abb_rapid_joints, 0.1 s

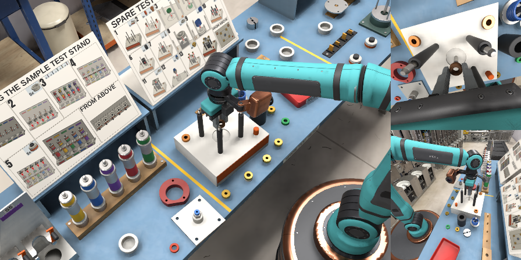R joints -8 -10 111 0 78 -153, 552 65 140, 1 0 -100, -32 -95 0, 27. Camera 134 782 1216, 35 -49 -80, -86 -50 -7
MoveAbsJ [-7.6,-9.6,111.5,-0.2,77.6,-153.5], vmax, fine, tool0;
g_MoveTo 26.7;

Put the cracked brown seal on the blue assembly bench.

MoveAbsJ [-6.9,-10.8,105.4,-0.2,85.0,-153.5], vmax, fine, tool0;
g_MoveTo 0.0;
